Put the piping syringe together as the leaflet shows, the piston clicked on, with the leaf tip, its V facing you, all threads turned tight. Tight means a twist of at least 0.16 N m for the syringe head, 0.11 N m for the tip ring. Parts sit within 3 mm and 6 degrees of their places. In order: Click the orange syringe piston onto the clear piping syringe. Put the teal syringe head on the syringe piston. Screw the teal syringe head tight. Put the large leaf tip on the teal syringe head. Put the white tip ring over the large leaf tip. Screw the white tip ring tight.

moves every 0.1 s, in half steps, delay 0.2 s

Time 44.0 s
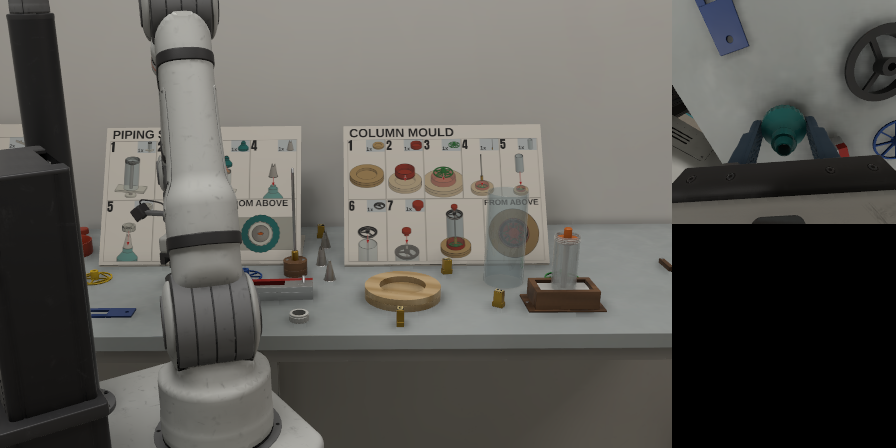C518 R434629560500600500525500597051e450503500

hold
hold
hold
R520490500502492499500
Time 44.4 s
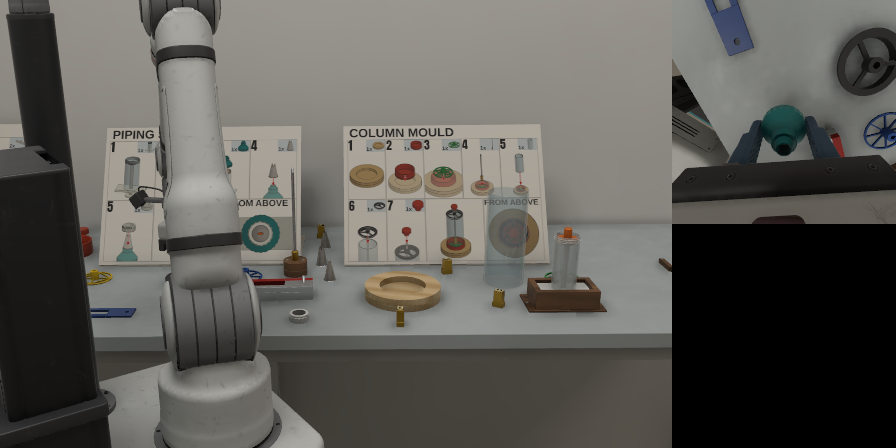C518 R434624560500600500525500597051e451501496

R541478504504484500500
R565466504509476500500
R579460504515470500500
R582458507521468497500
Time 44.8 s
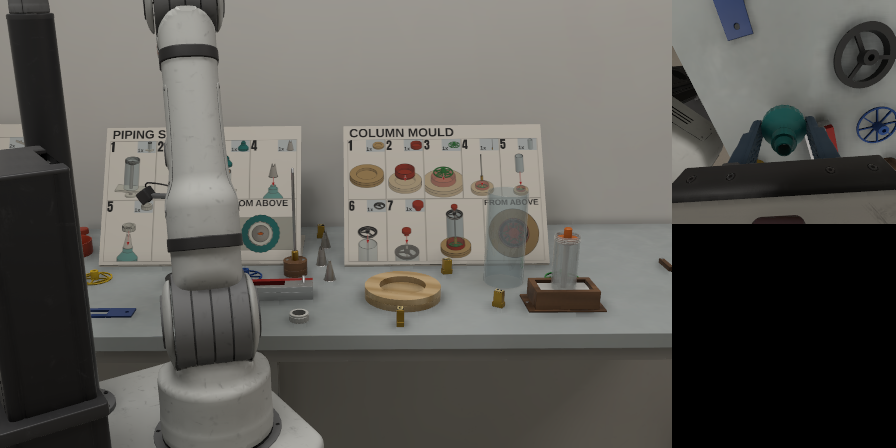C518 R440621561499600502518498598051e453500494

R580458508524470496500
R577460510525472493500
R576460508526474489500
R578460507526474484500
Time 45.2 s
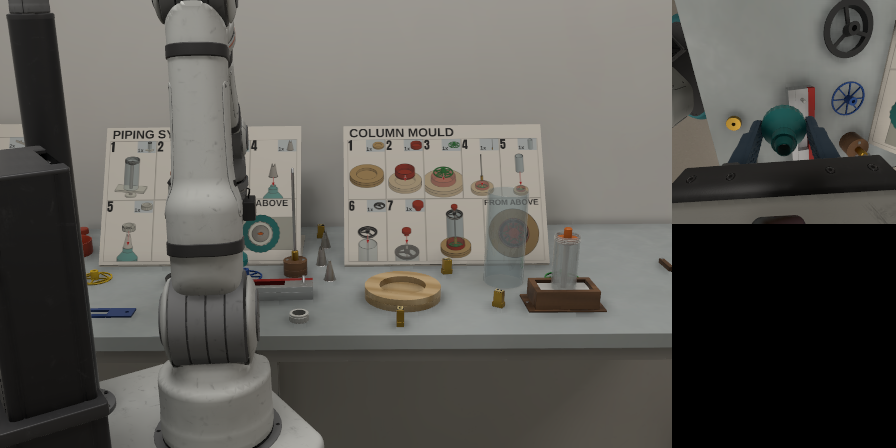C518 R457613562499599517495483598051e459497482

R582460507522472481500
R588460507517472479500
R595460506512470477500
R598462504504470474500
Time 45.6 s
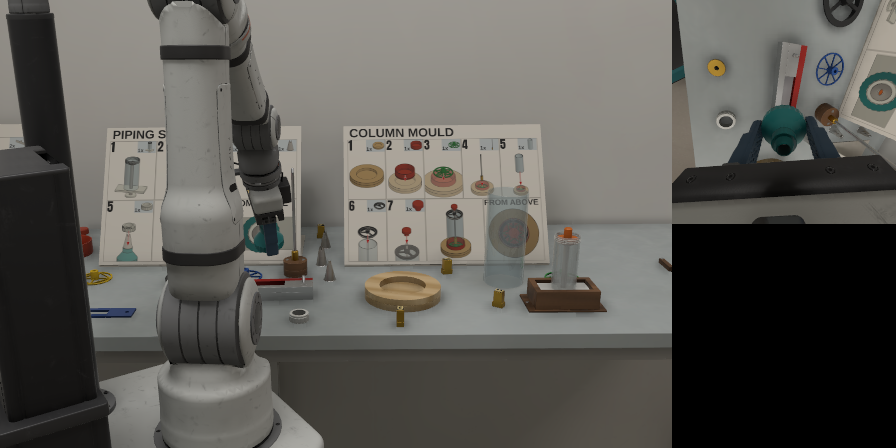C518 R473605563504594534473469591051e461495470

R602464503497470473500
R605468504493470475500
R606470503491470475500
R608474502491470475500
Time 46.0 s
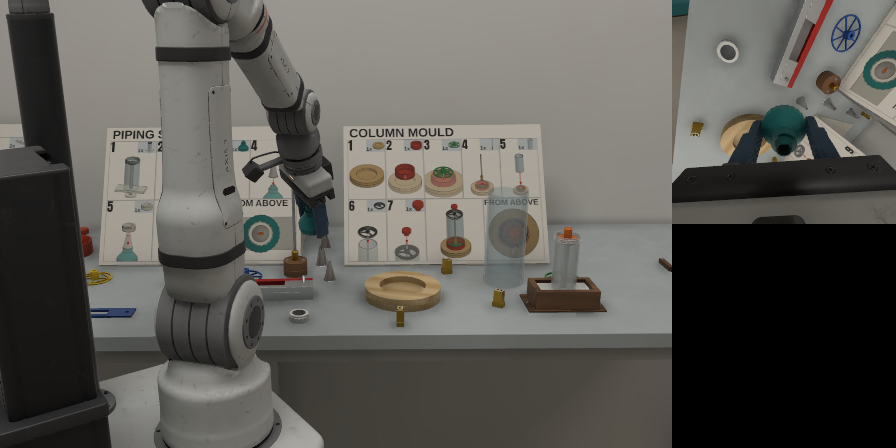C518 R494597563512592537449474582051e461495466

R608478502489468476500
R608482502488468477500
R611486503488468477500
R613490502487468480500
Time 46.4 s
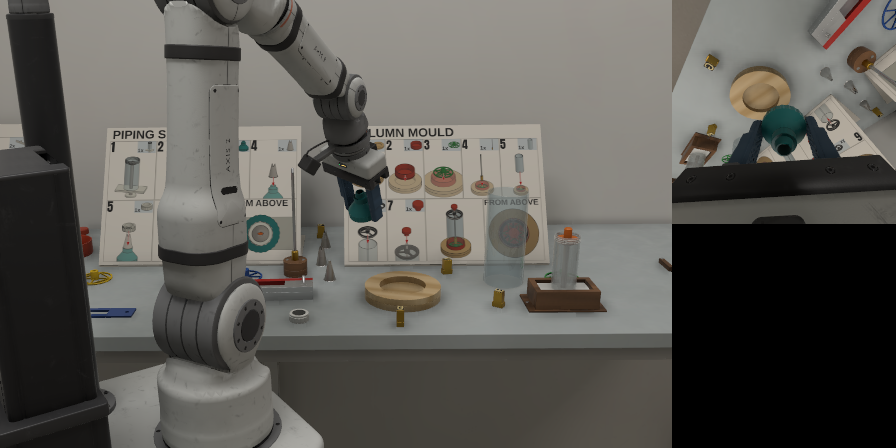C518 R516592563518592534428489569051e464495470

R613494502487468480500
R613496502487468480500
R610498501486468482500
R607500500482468488500
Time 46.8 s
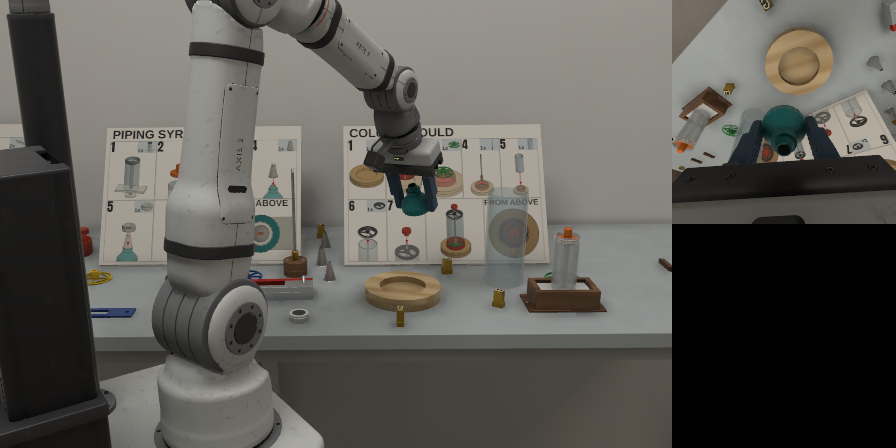C518 R539590563524592531414505550051e471497478

R603504500477470493500
R596506499476470500500
R589506498474472505500
R584506497475472509500
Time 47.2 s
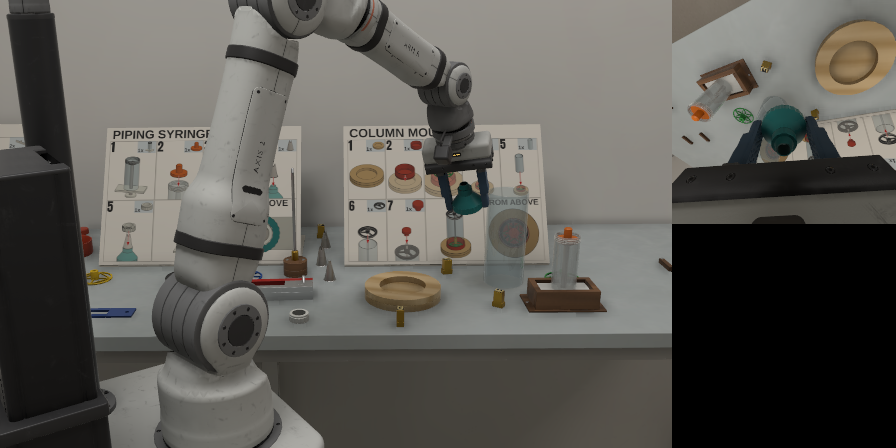C518 R561590562523594523405517527051e483501487

R581508499475472513500
R582508496478472514500
R584508497481472515500
R587508498484470514500
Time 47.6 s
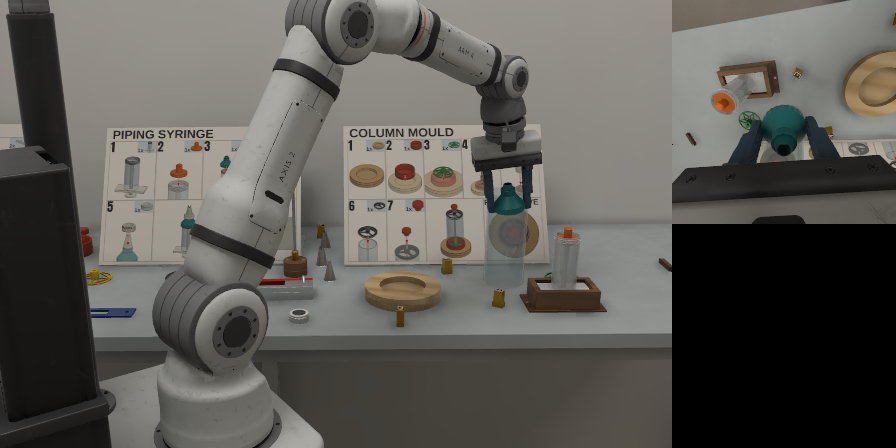C518 R578591561511599510401511504051e500509497

R585508499487470510500
R570506499492474506500
R550504499497482503500
R524500500
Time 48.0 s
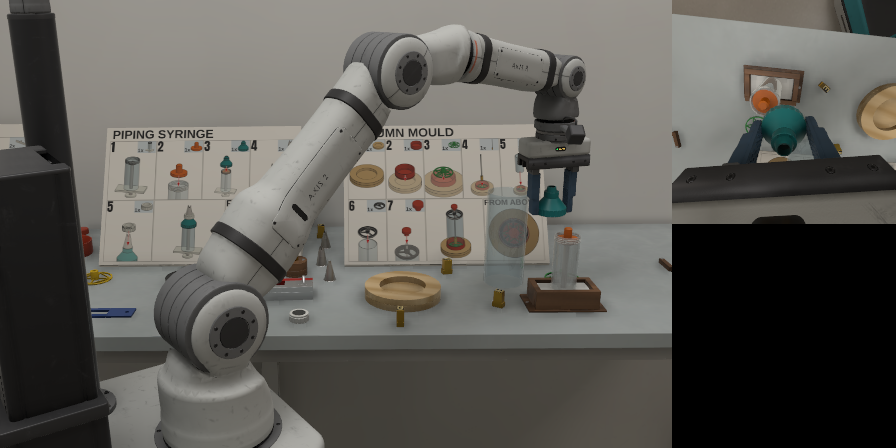C518 R596592560501600500402501482051e518525506

hold
R500498500
hold
R500502500
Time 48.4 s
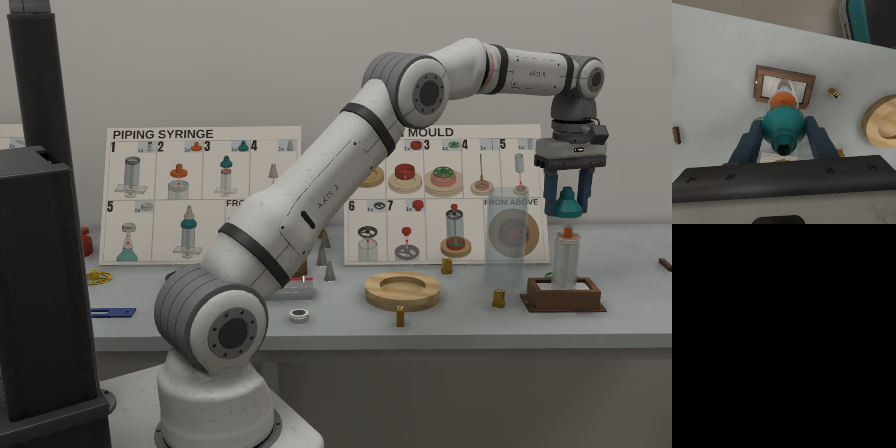C518 R601593560500600500403500477051e524532508

R500512491
R503522481
R504530480
R501532488
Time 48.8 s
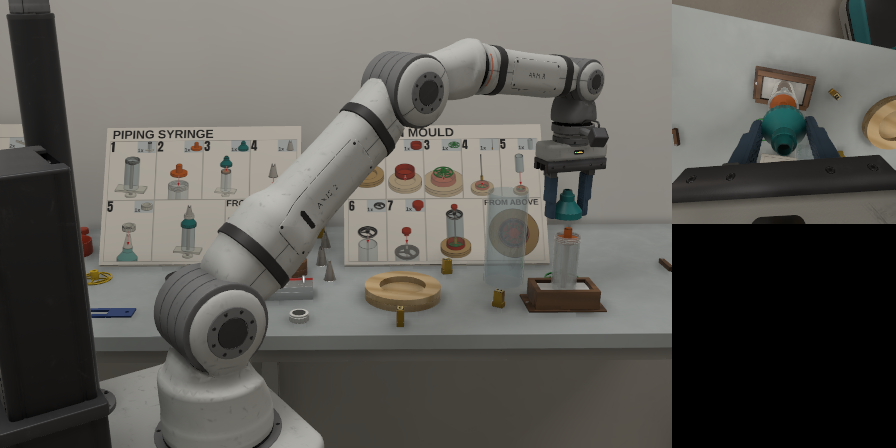C518 R601594559500600500403500477051e524532508

R501528497
R500522500
R499516498
R497512499
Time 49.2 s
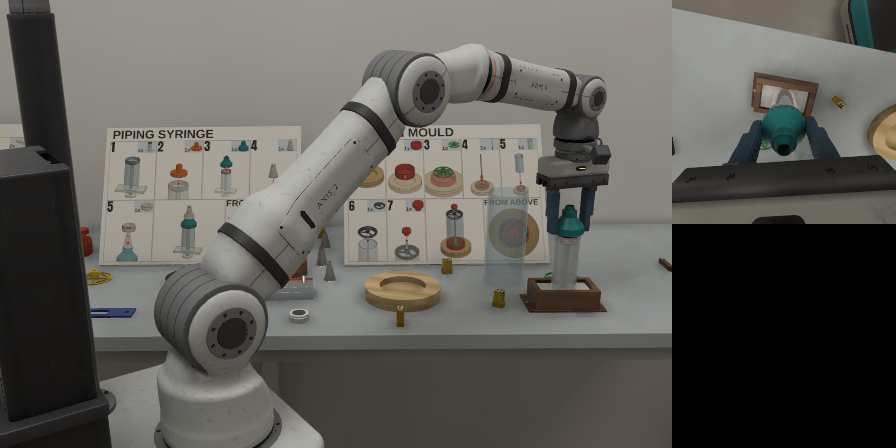C518 R601601557500600500403500477051e524531507

R500506500
hold
hold
R500502500499542498500
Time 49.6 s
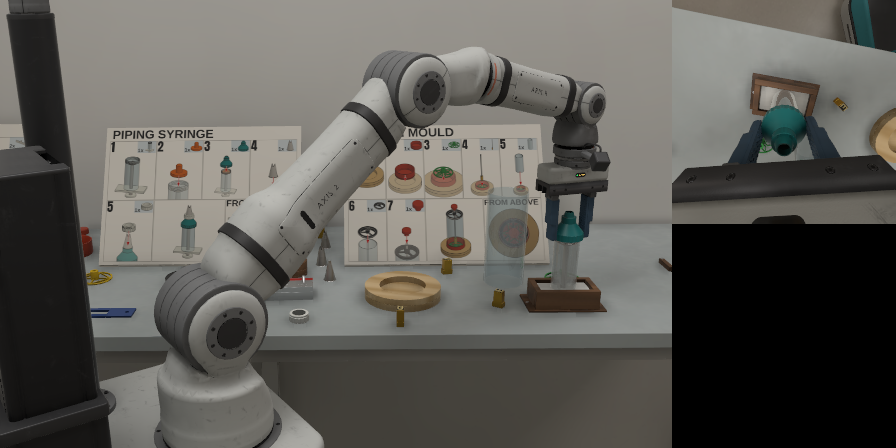C518 R601603557500600500403500477051e525532507

R500502500499584498500
R498502501502604499500
R498502501502606499500
R498502501500606500500
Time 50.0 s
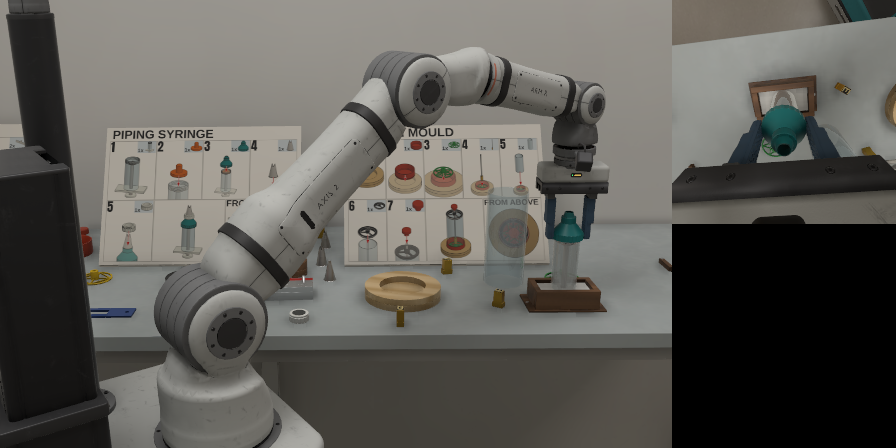C518 R601603557500600500401500515051e525532507

R498502501500606500500
R500502500500606500500
R498502501500606500500
R498502501501606502500
